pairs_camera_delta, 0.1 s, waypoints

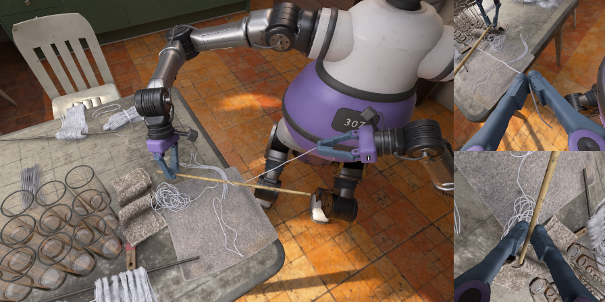R -155 62 720, 12 87 48, -37 49 -79, 5. L 251 -9 663, -85 8 53, 30 -75 59, 0. Camera 725, 2 -60 -80

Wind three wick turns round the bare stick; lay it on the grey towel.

R: position x=+0 y=+0 z=+0 rotation rx=-0.4 ry=+0.1 rz=+0.1 grip=-5 | L: position x=-25 y=-39 z=-61 rotation rx=+0.1 ry=+0.1 rz=+0.2
